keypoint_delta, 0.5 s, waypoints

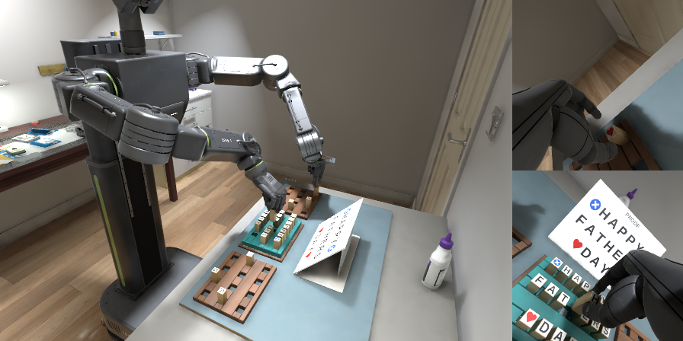R 56 481 707, 0 100 0, 89 0 -46, 4, tips 13 27 104, 13 50 105, 6 37 53, -8 33 49, -18 33 44. L 225 513 929, 0 100 0, -49 0 -87, 22, tips 13 -15 104, 13 -64 105, 6 -37 62, -8 -34 55, -18 -33 50. Base. Camera 588, 0 45 89, 100 -1 0

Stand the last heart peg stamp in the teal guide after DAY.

R502538499504500499496500503t501511497i502489496m500500500r500500500l500500500 L501524501509500516491500484t500489500i500514500m500501500r500500500l500500500 B500500500
